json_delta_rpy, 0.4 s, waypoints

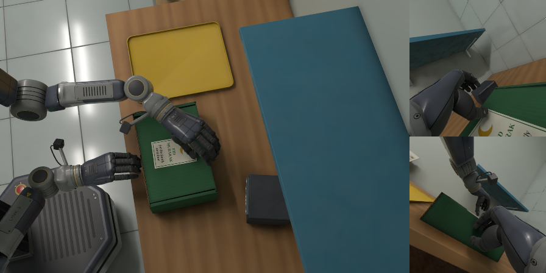R 437 -31 53, 79 -3 -61, 61 -3 79, 18, tips 15 30 125, 21 63 125, 3 64 125, -13 63 121, -27 65 109. L 617 -81 124, 33 -59 -74, -50 56 -67, 54, tips 15 -12 125, 21 -81 126, 4 -81 125, -13 -82 122, -27 -84 110. Base. Camera 543 -450 1258, 8 35 -93, 97 -25 -1

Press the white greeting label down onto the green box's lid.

{"right": {"position": {"x": 0.1, "y": -0.1, "z": -0.1}, "rotation": {"roll": 0.0, "pitch": 0.1, "yaw": 0.0}, "thumb": {"thumb_x": -0.1, "thumb_y": 0.1, "thumb_z": 0.0}, "index": {"index_x": 0.0, "index_y": 0.1, "index_z": 0.0}, "middle": {"middle_x": 0.7, "middle_y": -0.9, "middle_z": 0.0}, "ring": {"ring_x": 0.0, "ring_y": -0.2, "ring_z": 0.0}, "little": {"little_x": -0.1, "little_y": 0.0, "little_z": 0.0}}, "left": {"position": {"x": -19.5, "y": 1.3, "z": -11.6}, "rotation": {"roll": 0.0, "pitch": 0.1, "yaw": 0.2}, "grip": 0.56, "thumb": {"thumb_x": 0.3, "thumb_y": -0.7, "thumb_z": -0.6}, "index": {"index_x": 0.0, "index_y": -0.2, "index_z": 0.0}, "middle": {"middle_x": 0.0, "middle_y": -0.1, "middle_z": 0.0}, "ring": {"ring_x": 0.0, "ring_y": 0.4, "ring_z": 0.0}, "little": {"little_x": 0.1, "little_y": 0.3, "little_z": -0.1}}, "base": {"forward": -0.1, "left": 0.0, "turn_left": 0.0}}
